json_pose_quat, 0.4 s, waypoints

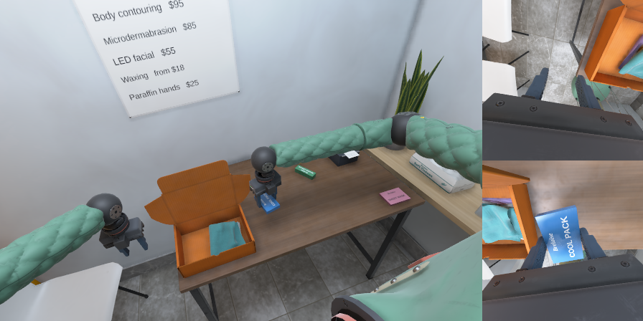R 636 7 157, 0 0 -100, 12 -99 0, 59. L 622 493 196, 0 0 -100, -9 -100 0, 50. Base. Camera 100 245 856, 74 -22 -64, -37 -92 -12
{"right": {"position": [0.636, 0.007, 0.157], "rotation": [0.001, -0.998, -0.058, 0.000], "gripper": 0.059}, "left": {"position": [0.622, 0.493, 0.196], "rotation": [0.002, 0.999, -0.044, 0.000], "gripper": 0.050}, "base": [0.000, 0.000, 0.000]}

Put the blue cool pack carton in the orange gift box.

{"right": {"position": [0.639, 0.164, 0.158], "rotation": [0.002, -0.999, 0.042, 0.000], "gripper": 0.057}}
